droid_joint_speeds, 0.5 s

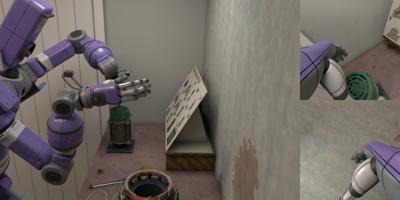R joints 60 -3 15 136 8 -70 79, 544 -237 490, 83 53 18, 52 -85 10, 96, tips 15 -12 123, 21 106 124, 4 106 125, -13 107 122. L joints 145 38 -119 110 84 -103 146, 494 228 258, 10 2 -100, -18 -98 -3, 96, tips 15 19 119, 21 -116 118, 4 -113 121, -12 -113 118. Torso joints 449. Base. Camera 525 -1099 747, 7 93 -35, 100 -8 0

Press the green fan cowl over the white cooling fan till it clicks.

[0.00, 0.00, 0.00, 0.00, 0.00, 0.00, 0.00, 0.00, 0.000, 0.000, 0.000, 0.000, 0.000, 0.000, 0.000, 0.000, 0.000, 0.000, 0.000, 0.000, 0.09, 0.05, 0.03, 0.12, -0.22, 0.00, 0.19, 0.00, 0.000, 0.000, 0.003, 0.001, 0.003, 0.003, 0.000, 0.000, 0.000, 0.000, 0.000, 0.000, 0.000, 0.000, 0.000, 0.000]
